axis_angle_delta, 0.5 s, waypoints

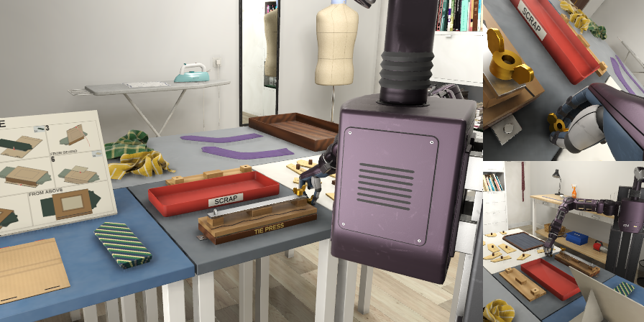R 373 -508 9, 0 0 -100, 97 -23 0, 11, tips 12 26 105, 20 50 106, 5 49 105, -9 36 48, -18 35 43. Base. Camera -66 622 485, 49 -82 -29, -86 -51 0

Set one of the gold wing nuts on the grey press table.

position: 0.0 0.0 0.0; rotation: 0.97 -0.22 -0.05 0.1; gripper: 2.6; thumb: 0.0 -0.6 0.0; index: 0.0 1.0 -0.1; middle: 0.0 0.7 0.0; ring: 0.0 0.0 0.1; little: 0.0 -0.1 0.2
base: 0.0 0.0 0.0
